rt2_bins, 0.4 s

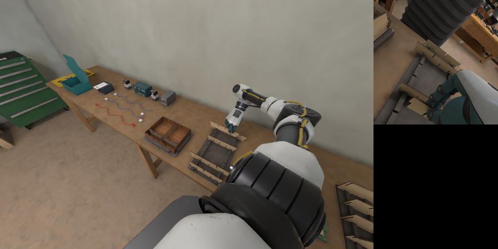R 239 -596 126, 3 0 -100, -19 98 0, 0, tips 15 38 124, 24 51 126, 7 52 126, -9 41 58, -21 40 53. Base. Head -42 46. Camera 49 -60 704, 52 -45 -73, -66 -75 0

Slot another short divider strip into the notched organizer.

0 188 169 129 130 127 83 254 128 128 128 128 128 128 128 128 128 128 129 127 128 129 127 128 128 128 128 128
